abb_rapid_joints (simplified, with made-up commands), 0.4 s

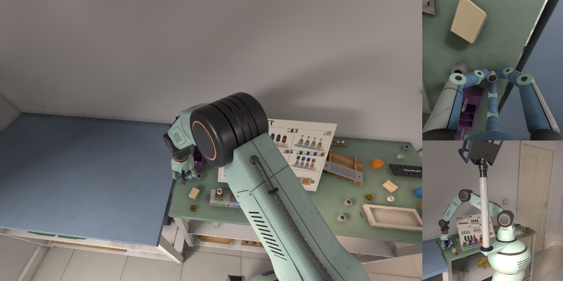R joints -41 55 86 -5 36 -30, 419 373 820, -1 0 -100, 27 96 -1, 17, tips 0 -16 147, 14 8 147, -14 9 147. Torso joints 316. Base. Camera 44 218 1562, 62 7 -78, 11 -99 0
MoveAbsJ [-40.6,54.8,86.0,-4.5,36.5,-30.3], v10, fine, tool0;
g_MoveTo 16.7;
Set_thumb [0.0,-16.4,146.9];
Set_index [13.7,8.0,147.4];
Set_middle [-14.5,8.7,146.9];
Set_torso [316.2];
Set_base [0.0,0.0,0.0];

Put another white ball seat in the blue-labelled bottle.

MoveAbsJ [-40.6,54.0,86.4,-4.5,36.9,-30.3], v20, fine, tool0;
g_MoveTo 0.6;
Set_thumb [0.0,-12.3,145.1];
Set_index [7.5,3.9,143.6];
Set_middle [-7.8,5.3,143.7];
Set_base [0.0,-0.2,0.0];
